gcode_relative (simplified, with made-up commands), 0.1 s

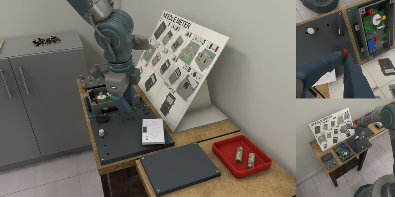R 563 -209 49, 17 19 -97, 76 60 25, 11. Base. Camera 282 -766 431, 46 73 -50, 84 -55 -3

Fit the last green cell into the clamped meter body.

G91 G1 X6.2 Y12.0 Z0.1 A0.2 B0.3 C-4.1 S7.1
